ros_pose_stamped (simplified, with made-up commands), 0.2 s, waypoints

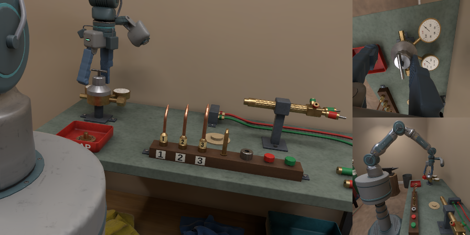R 634 -172 126, 1 0 -100, 68 -73 1, 72. Camera -398 -164 404, 91 -22 -36, -20 -98 9
pose: {position: {x: 0.6337, y: -0.1715, z: 0.1256}, orientation: {x: 0.930, y: 0.367, z: 0.003, w: 0.003}}
gripper: {position: 0.0720}

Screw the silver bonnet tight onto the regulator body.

pose: {position: {x: 0.6340, y: -0.1718, z: 0.1278}, orientation: {x: 0.930, y: 0.367, z: 0.002, w: 0.003}}
